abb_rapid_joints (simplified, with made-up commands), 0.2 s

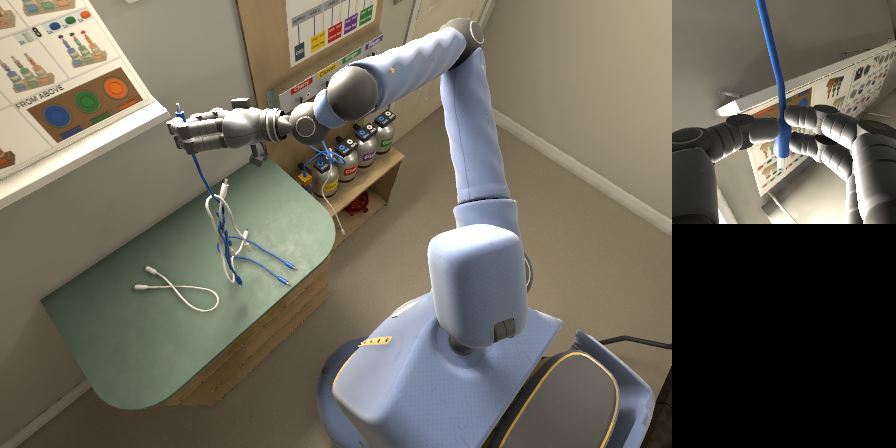R joints 115 37 -73 130 -56 -31 77, 698 101 1444, 75 64 -18, -53 74 41, 5, tips 0 -15 158, 15 9 160, -15 15 161. Torso joints 640. Base. Camera 152 232 1950, 32 -36 -88, -69 -72 5
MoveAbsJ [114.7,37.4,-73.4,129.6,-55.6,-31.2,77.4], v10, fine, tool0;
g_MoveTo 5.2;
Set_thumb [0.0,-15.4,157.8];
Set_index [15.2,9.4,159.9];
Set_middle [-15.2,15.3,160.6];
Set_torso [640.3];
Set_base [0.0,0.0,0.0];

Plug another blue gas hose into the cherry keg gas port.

MoveAbsJ [114.8,37.4,-73.4,129.6,-55.7,-31.1,77.5], v10, fine, tool0;
g_MoveTo 0.0;
Set_thumb [0.0,1.3,147.6];
Set_index [15.2,-5.0,151.2];
Set_middle [-15.2,-0.4,152.1];
Set_base [-0.2,0.1,0.0];
